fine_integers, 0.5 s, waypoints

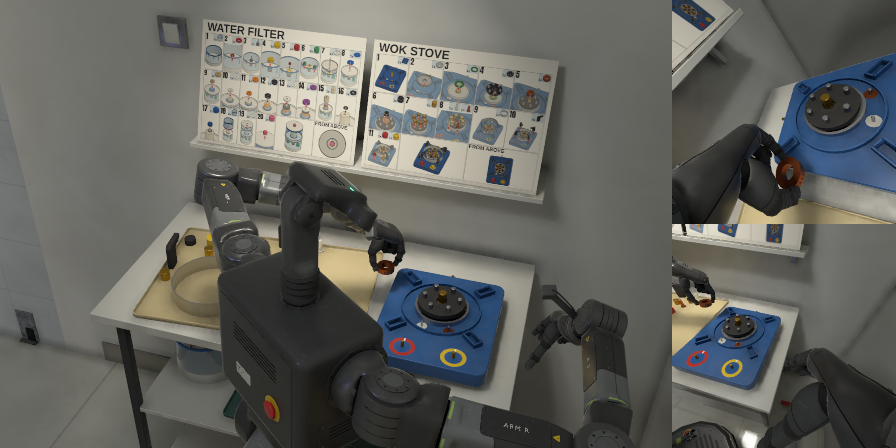R 478 -136 200, -35 36 -87, 83 55 -11, 96, tips 15 -12 123, 21 106 124, 4 106 125, -13 107 122, -28 104 102. L 464 335 130, 0 1 -100, -97 23 1, 24, tips 16 -20 124, 15 -73 125, 6 -45 62, -11 -43 56, -22 -42 51. Base. Camera -543 -887 1309, 48 68 -56, 82 -57 0
47811,-13613,20027,-12741,-23006,-1965,9600,1495,-1203,12306,2109,10564,12424,397,10633,12532,-1253,10668,12163,-2813,10436,10223,46366,33546,13026,-19503,24584,149,2450,1557,-1963,12429,1497,-7280,12544,629,-4546,6231,-1056,-4268,5558,-2202,-4175,5069,0,0,0

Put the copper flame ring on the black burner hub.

47836,-13639,19990,-12738,-23001,-1971,9600,1492,-1200,12307,2112,10562,12425,393,10631,12533,-1256,10666,12164,-2815,10434,10224,51595,22690,13829,-17825,25769,102,955,1613,-3358,12136,1671,-5885,12254,632,-4549,6222,-1034,-4256,5563,-2158,-4171,5070,2,0,-2
